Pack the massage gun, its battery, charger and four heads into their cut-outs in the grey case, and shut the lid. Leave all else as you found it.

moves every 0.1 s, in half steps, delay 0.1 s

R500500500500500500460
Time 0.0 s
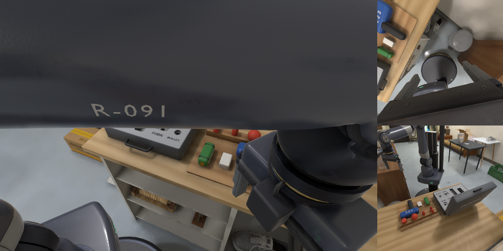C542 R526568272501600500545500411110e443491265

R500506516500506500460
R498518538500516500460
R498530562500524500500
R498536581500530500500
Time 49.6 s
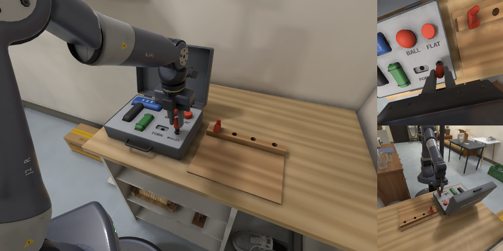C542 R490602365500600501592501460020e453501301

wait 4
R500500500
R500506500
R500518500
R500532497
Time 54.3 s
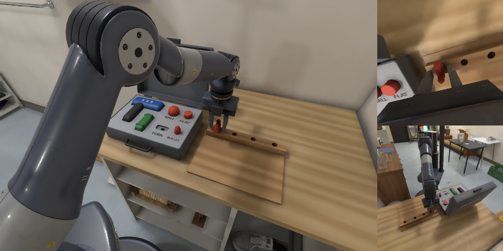C542 R526616374500600501592500460032e476521316

hold
hold
hold
R498486499
R498464499502502501500
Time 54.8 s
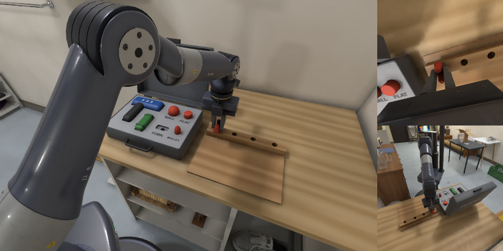C542 R526616374500600501592500460019e476521316

R497448497502512501500
R498446496500526500500
R493450496500534500500
R486454498500536500500
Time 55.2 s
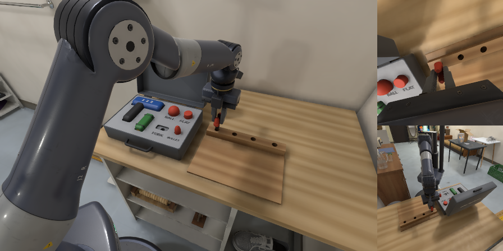C542 R525607374500600502587501451019e474518313

R476456497500538500500
R467462495500536500500
R461470495499536502500
R457476494499536502500
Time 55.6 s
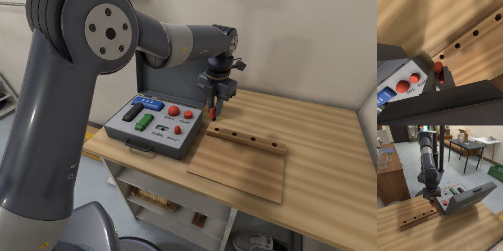C542 R521598374500600502571501429019e469513311

R456484493500536500500
R453488493500538500500
R451490495500538500500
R450494496500536500500
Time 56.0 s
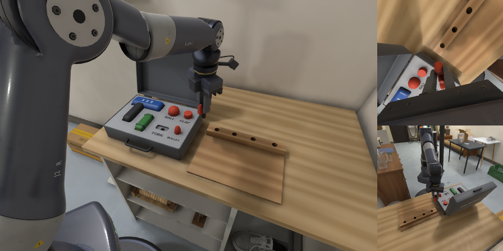C542 R511594373500600501548501412019e464509308

R451496495500536500500
R451498495502538501500
R453498493502538501500
R450498493499538502500
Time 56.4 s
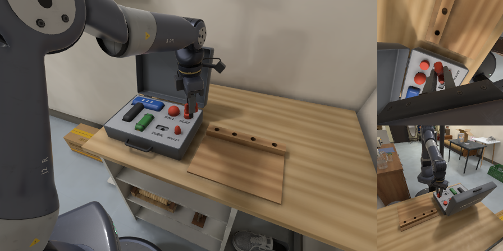C542 R501594373500600501522501402019e458505305

R450500493499536502500
R451502495500536500500
R453504493500538500500
R453506493500538500500
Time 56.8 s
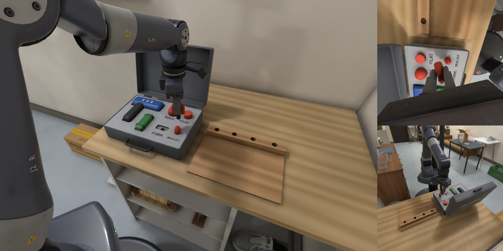C542 R490594372500600501494501400019e453502303

R453510496500538500500
R456514496502536501500
R463524494502528501500
R476532495500514500500
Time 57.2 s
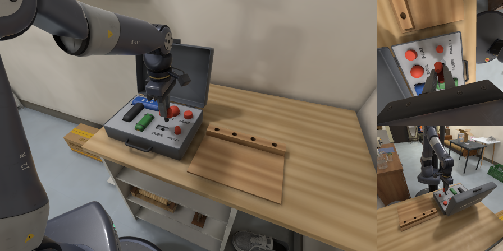C542 R480597372500600501466501406019e448501302

R489528498
R496514499
hold
hold
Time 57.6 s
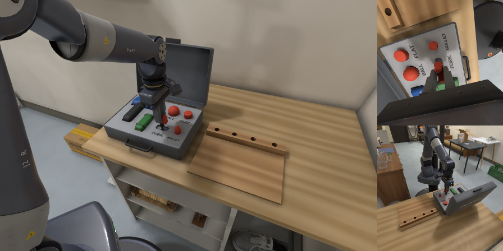C542 R476602372500600501460501408019e448501303

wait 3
R500500497
R498504499
R498518499
R498532499502502501500
R501538498
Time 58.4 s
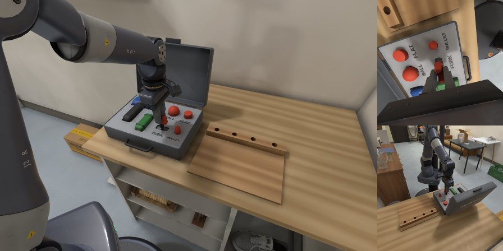C542 R476604372500600501460501408019e448502304

R501534498501500498500
R500522497
hold
hold
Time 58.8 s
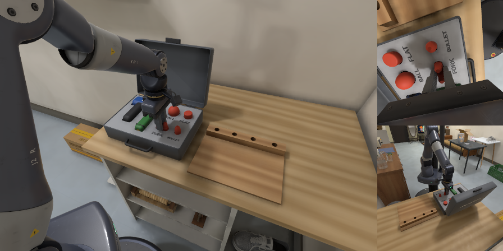C542 R476611372500600502460502408019e449503307

hold
R500498497500500500540
R501498498500500500540
R500498500500500500540
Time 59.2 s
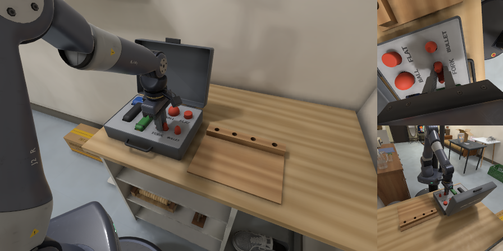C542 R476611372501600502460502408023e449503307

R498498499500500500540
R500498497500500500540
R500498497500500500535
hold
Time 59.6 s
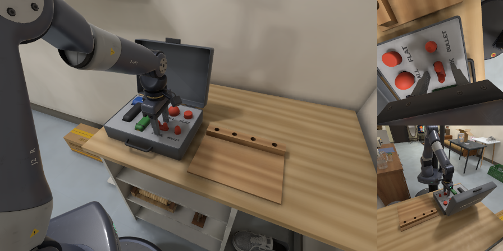C542 R476611372501600502460502408059e449503307

hold
hold
hold
hold
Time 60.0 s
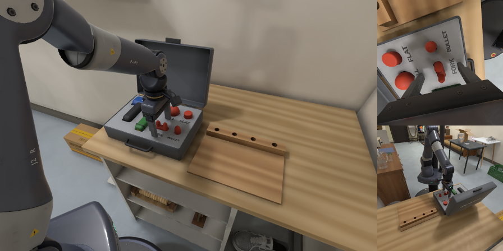C542 R476611372501600502460502408085e449503307

hold
R501486498500498500500
R501460498503496500500
R502442501504486498500
R502438507507474495500
R502440515510468495500
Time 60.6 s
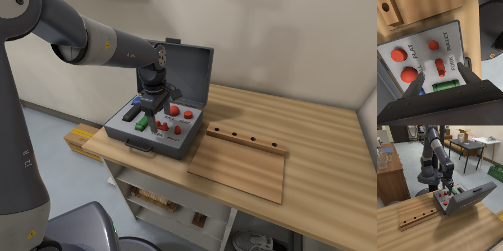C542 R476604372501600503465503407085e448501303

R504442520511466494500
R506444524509464492500
R505444528509464492500
R505446531509466492500
